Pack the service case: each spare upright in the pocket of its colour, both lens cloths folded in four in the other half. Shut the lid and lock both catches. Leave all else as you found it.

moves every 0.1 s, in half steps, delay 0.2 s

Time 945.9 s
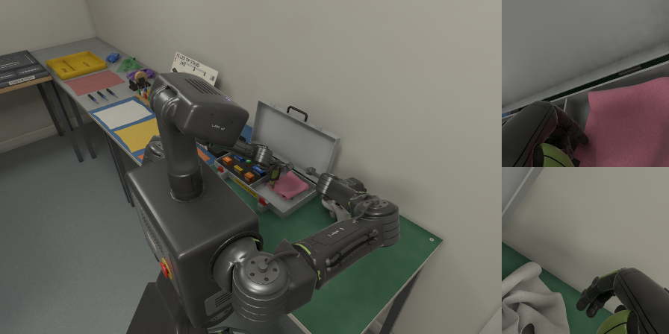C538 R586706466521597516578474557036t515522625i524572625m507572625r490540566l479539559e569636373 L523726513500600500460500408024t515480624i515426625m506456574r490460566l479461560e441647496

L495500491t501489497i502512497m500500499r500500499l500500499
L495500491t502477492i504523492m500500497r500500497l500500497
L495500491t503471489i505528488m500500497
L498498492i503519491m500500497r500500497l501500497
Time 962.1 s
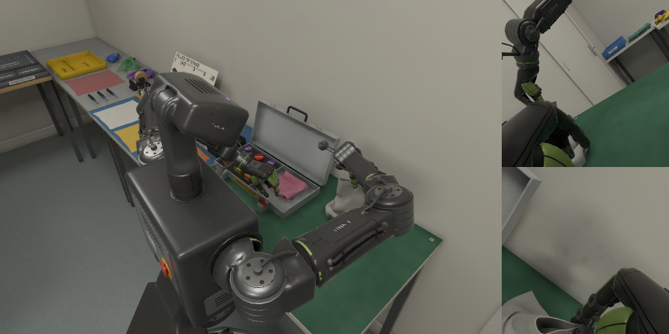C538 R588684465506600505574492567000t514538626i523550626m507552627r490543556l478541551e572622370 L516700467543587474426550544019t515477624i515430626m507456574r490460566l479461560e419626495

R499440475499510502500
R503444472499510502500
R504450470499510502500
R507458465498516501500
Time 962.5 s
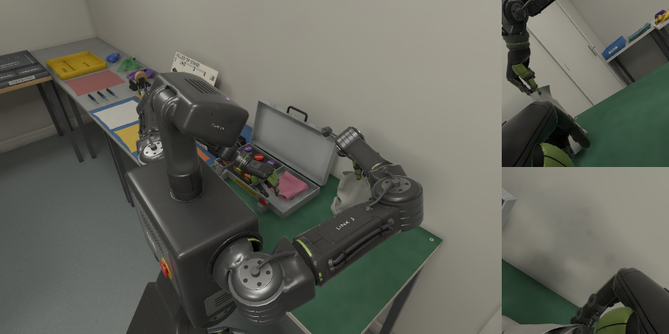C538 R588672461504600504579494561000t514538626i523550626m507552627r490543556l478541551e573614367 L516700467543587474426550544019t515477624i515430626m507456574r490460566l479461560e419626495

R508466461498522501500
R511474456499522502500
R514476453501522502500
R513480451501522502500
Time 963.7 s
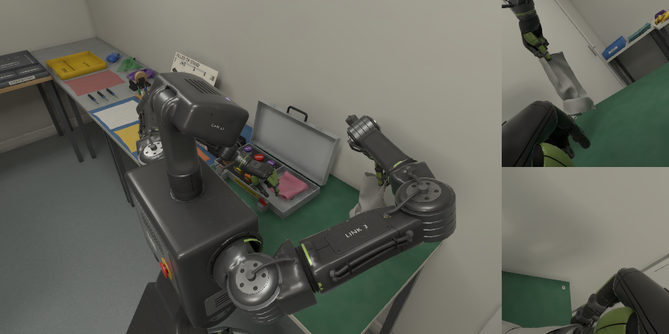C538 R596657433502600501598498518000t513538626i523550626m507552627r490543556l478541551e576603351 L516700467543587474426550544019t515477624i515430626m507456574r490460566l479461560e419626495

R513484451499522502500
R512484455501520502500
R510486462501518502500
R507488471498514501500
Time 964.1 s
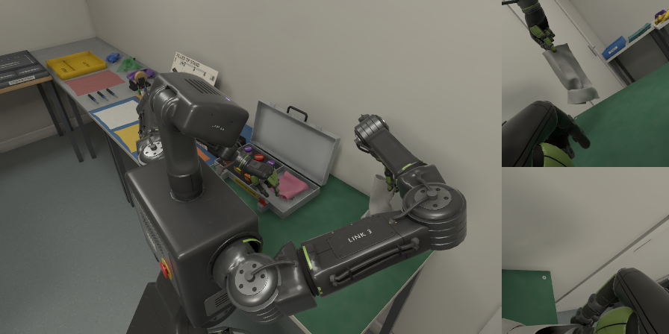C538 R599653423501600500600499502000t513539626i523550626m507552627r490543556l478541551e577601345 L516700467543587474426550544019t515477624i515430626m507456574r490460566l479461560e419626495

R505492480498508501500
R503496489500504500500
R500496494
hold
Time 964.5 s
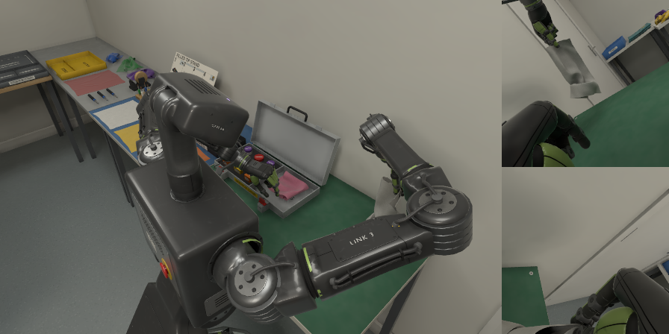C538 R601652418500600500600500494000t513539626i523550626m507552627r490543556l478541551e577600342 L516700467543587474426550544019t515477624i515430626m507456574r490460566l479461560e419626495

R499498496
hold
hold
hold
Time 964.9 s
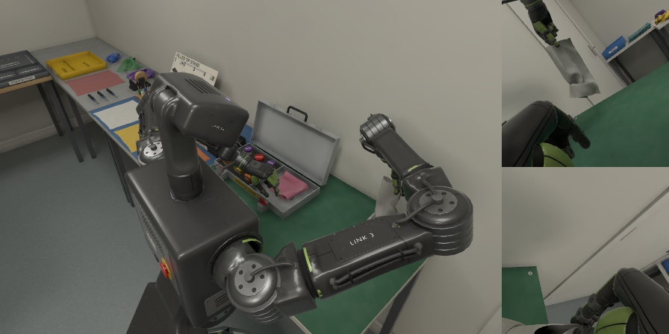C538 R601651418500600500600500493000t513539626i523550626m507552627r490543556l478541551e577600342 L516700467543587474426550544019t515477624i515430626m507456574r490460566l479461560e419626495

hold
hold
hold
hold
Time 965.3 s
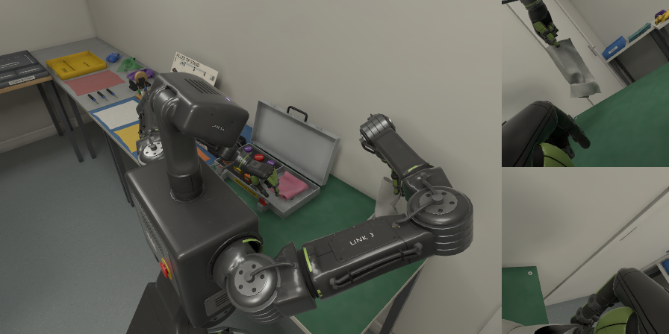C538 R601652418500600500600500493000t513539626i523550626m507552627r490543556l478541551e577600342 L516700467543587474426550544019t515477624i515430626m507456574r490460566l479461560e419626495

hold
hold
hold
hold
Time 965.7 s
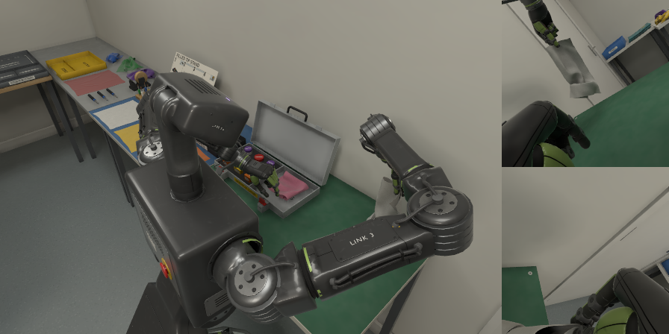C538 R601652418500600500600500493000t513539626i523550626m507552627r490543556l478541551e577600342 L516700467543587474426550544019t515477624i515430626m507456574r490460566l479461560e419626495

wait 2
R508500485500506500500
R518502474500514500500
R527504461500522500500
R533506454500526500500
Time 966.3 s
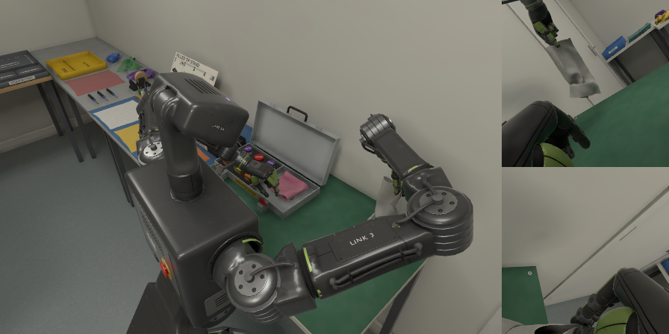C538 R601652418500600500600500492000t513539626i523550626m507552627r490543556l478541551e578600341 L516700467543587474426550544019t515477624i515430626m507456574r490460566l479461560e419626495

R538508448500528500500
R539508446500530500500
R538506444500532500500
R539506446500532500500
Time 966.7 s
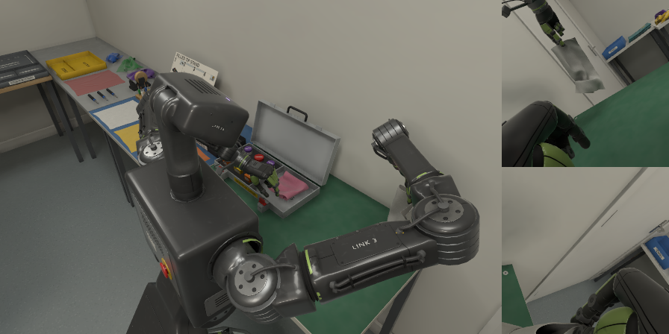C538 R609653409500600500597500474000t513539626i523550626m507552627r490543556l478541551e579601338 L516700467543587474426550544019t515477624i515430626m507456574r490460566l479461560e419626495

R541508445500532500500
R541508445500530500500
R539508446500530500500
R539506446499530498500
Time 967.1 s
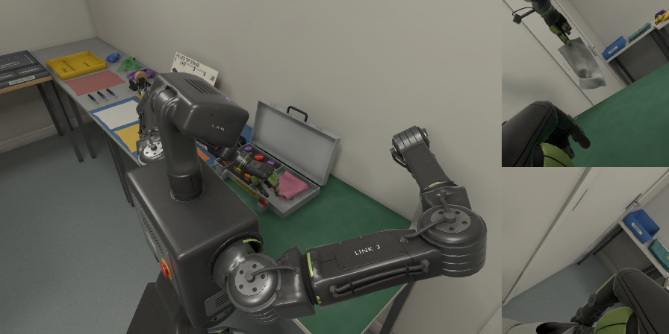C538 R618655398500600500588500452000t513539626i523550626m507552627r490543556l478541551e580603334 L516700467543587474426550544019t515477624i515430626m507456574r490460566l479461560e419626495

R534506451499528498500
R528504459500524500500
R521504469500518500500
R514502477500512500500
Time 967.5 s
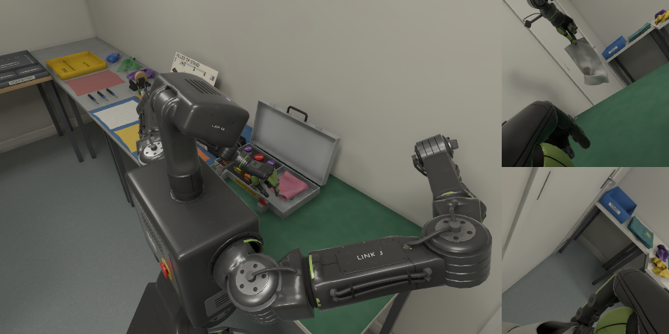C538 R625657388500600500577500436000t513539626i523550626m507552627r490543556l478541551e580605331 L517700467543587474426550544019t515477624i515430626m507456574r490460566l479461560e419626495

R506500486
hold
hold
hold
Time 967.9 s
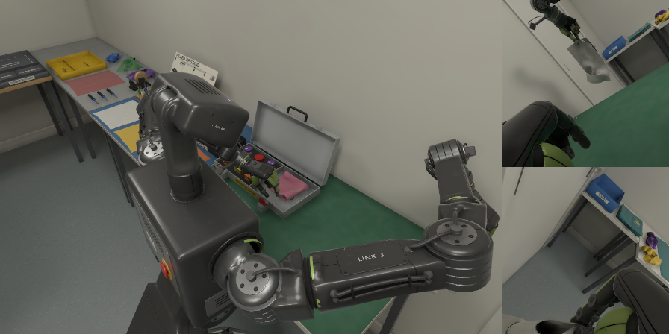C538 R630658382500600500569500427000t513539626i523550626m507552627r490543556l478541551e581606330 L517700467543587474426550544019t515477624i515430626m507456574r490460566l479461560e419626495

hold
hold
R498498501
hold
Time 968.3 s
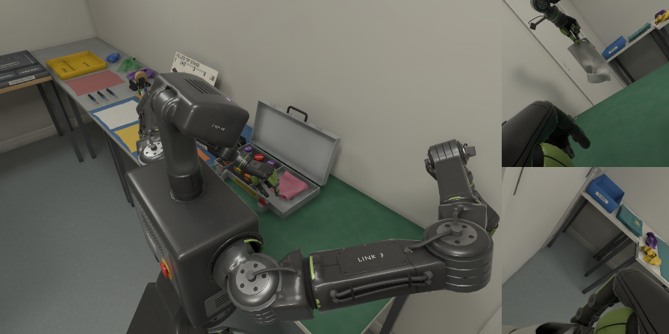C538 R630658382500600500569500427000t513539626i523550625m507552627r490543556l478541551e581606330 L516700467543587474426550544019t515477624i515430626m507456574r490460566l479461560e419626495

hold
hold
hold
R501614498e511546509
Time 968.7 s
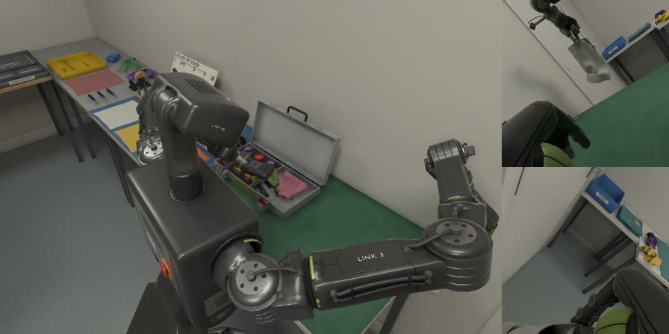C538 R630658383500600500569500427000t513539626i523550625m507552627r490543556l478541551e581606330 L517700467543587474426550544019t515477624i515430626m507456574r490460566l479461560e419626495

R501688498
R499536496
R499344498
R495448497
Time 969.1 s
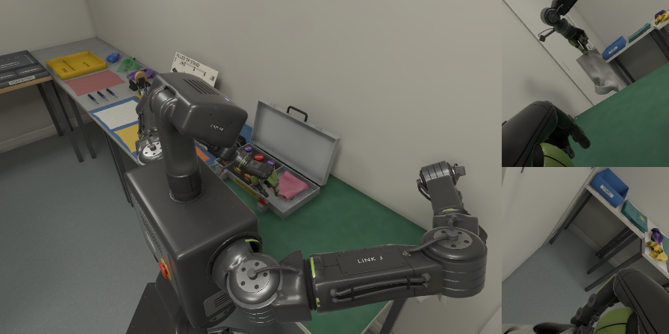C538 R630679383500600500569500427000t513539626i523550625m507552627r490543556l478541551e582615332 L516700467543587474426550544019t515477624i515430626m507456574r490460566l479461560e419626495

R491638496
R499546496
R504360499
R499452498
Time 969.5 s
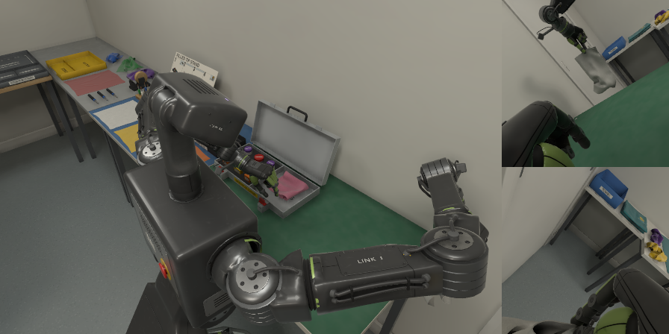C538 R629677383500600500569500427000t513539626i523550626m507552627r490543556l478541551e582614331 L516700467543587474426550544019t515477624i515430626m507456574r490460566l479461560e419626495

R492640494e512562513
R496562493e504520507
R501370498e487438499
R498342499
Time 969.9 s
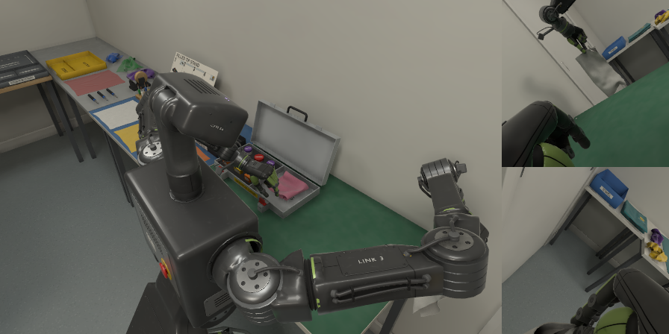C538 R630677383500600500569500427000t513538626i523550625m507552627r490543556l478541551e582614331 L516700467543587474426550544019t515477624i515430626m507456574r490460566l479461560e419626495

R491438496
hold
hold
hold
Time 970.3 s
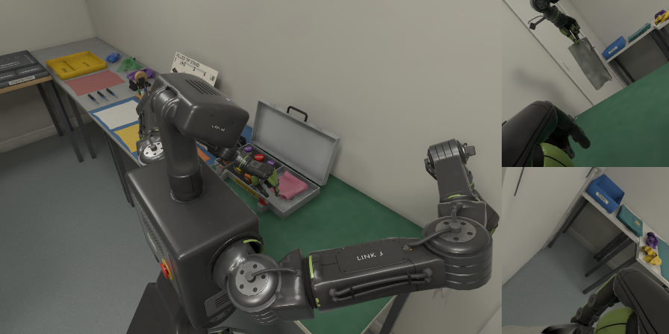C538 R629658383500600500569500427000t513538626i523550625m507552627r490543556l478541551e580605330 L516700467543587474426550544019t515477624i515430626m507456574r490460566l479461560e419626495

hold
R497496497
hold
hold
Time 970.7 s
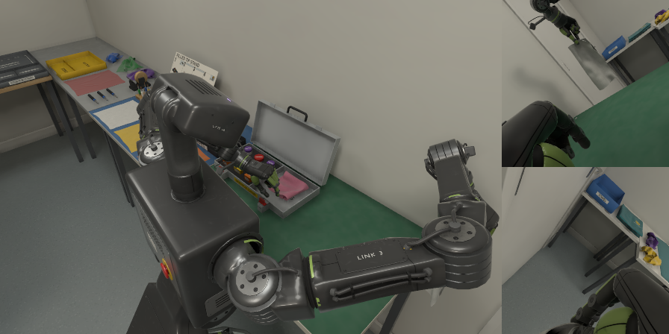C538 R630658383500600500569500428000t513538626i523550625m507552627r490543556l478541551e580605330 L517700467543587474426550544019t515477624i515430626m507456574r490460566l479461560e419626495

hold
hold
hold
hold
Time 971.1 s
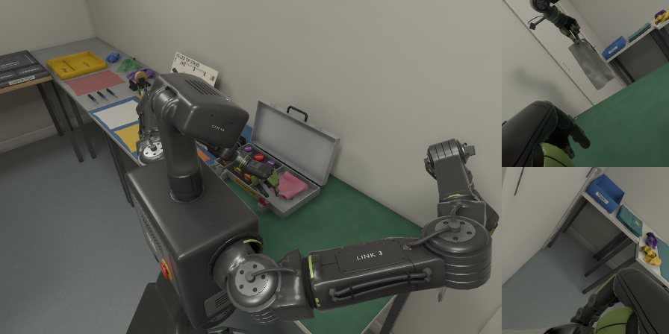C538 R630658383500600500569500427000t513538626i523550625m507552627r490543556l478541551e580605330 L516700467543587474426550544019t515477624i515430626m507456574r490460566l479461560e419626495

R499500496
hold
hold
hold
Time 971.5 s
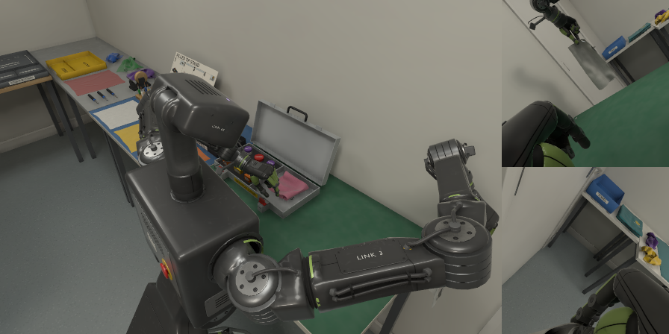C538 R630658383500600500569500427000t513538626i523550625m507552627r490543556l478541551e580605330 L517700467543587474426550544019t515477624i515430626m507456574r490460566l479461560e419626495

hold
hold
hold
hold
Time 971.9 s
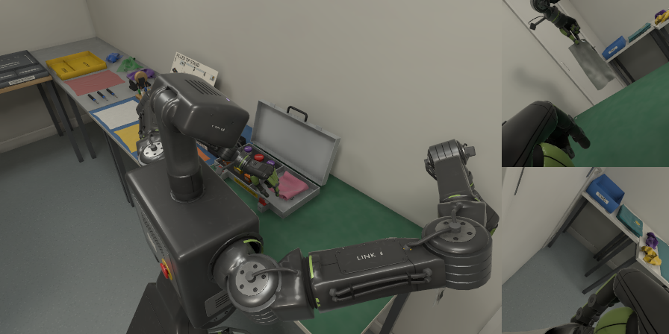C538 R630658383500600500569500427000t513538626i523550625m507552627r490543556l478541551e580605330 L517700467543587474426550544019t515477624i515430626m507456574r490460566l479461560e419626495

hold
hold
hold
hold
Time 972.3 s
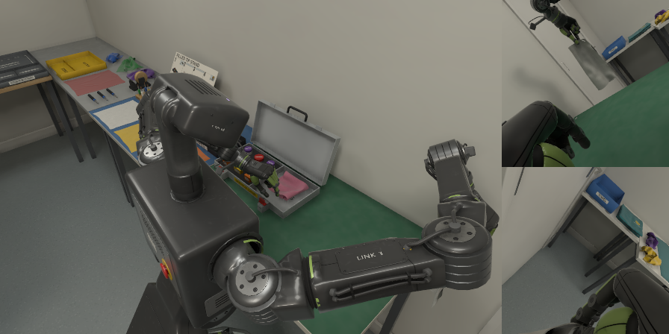C538 R630658383500600500569500427000t513538626i523550625m507552627r490543556l478541551e580605330 L517700467543587474426550544019t515477624i515430626m507456574r490460566l479461560e419626495

hold
hold
hold
hold
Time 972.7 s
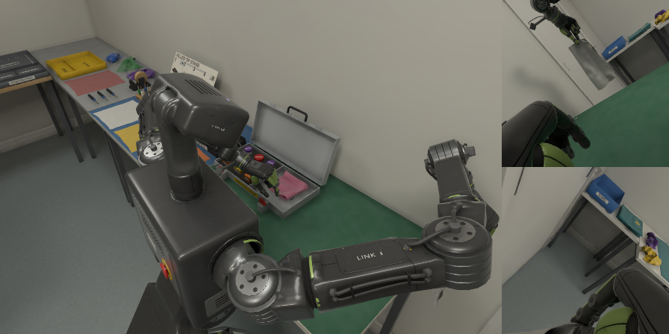C538 R630658383500600500569500427000t513538626i523550625m507552627r490543556l478541551e580605330 L517700467543587474426550544019t515477624i515430626m507456574r490460566l479461560e419626495

hold
hold
hold
hold
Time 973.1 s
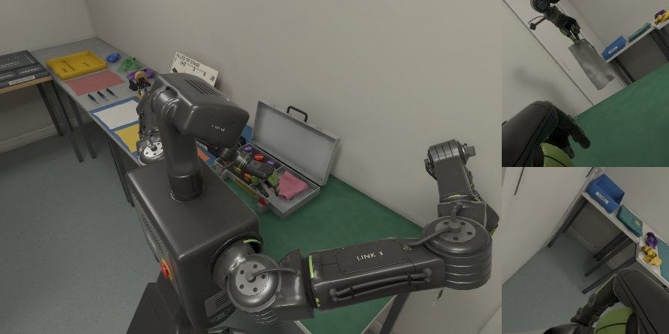C538 R630658383500600500569500427000t513538626i523550625m507552627r490543556l478541551e580605330 L517700467543587474426550544019t515477624i515430626m507456574r490460566l479461560e419626495

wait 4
R499510498499502498500
R498522501497502497500
R496536501495500497500
R496546501495500495500
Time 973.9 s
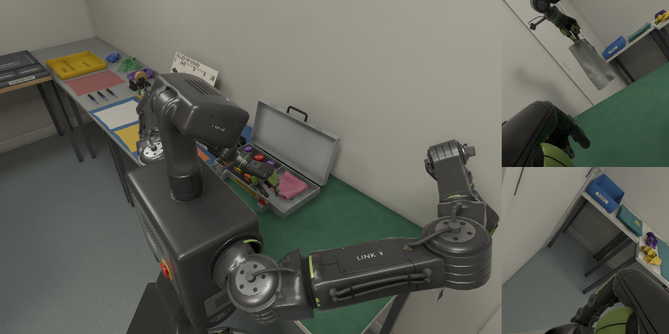C538 R630659383500600500568500427000t513538626i523550625m507552627r490543556l478541551e580605330 L516700467543587474426550544019t515477624i515430626m507456574r490460566l479461560e419626495

R497552503495502495500
R497554503494502493500
R497554503494502493500
R497554503494500493500i496483492
